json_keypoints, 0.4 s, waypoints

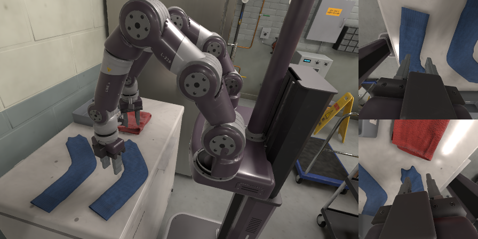R 443 -82 953, -4 -3 -100, -78 -62 5, 41. L 393 191 955, -4 0 -100, 96 -26 -4, 41. Base. Camera 109 632 1484, 14 -83 -54, -97 -23 10
{"right": {"points": [447.7, -78.8, 1072.8, 466.8, -63.2, 951.4, 418.7, -101.3, 954.5]}, "left": {"points": [398.4, 190.5, 1074.5, 422.6, 183.0, 953.3, 363.7, 199.1, 956.0]}, "base": [0.0, 0.0, 0.000]}

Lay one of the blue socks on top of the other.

{"right": {"points": [447.1, -80.1, 1072.8, 466.5, -63.8, 951.6, 418.6, -102.0, 954.3]}, "left": {"points": [398.3, 189.6, 1074.8, 422.4, 182.3, 953.6, 363.6, 198.4, 956.2]}, "base": [21.5, 72.1, 0.000]}
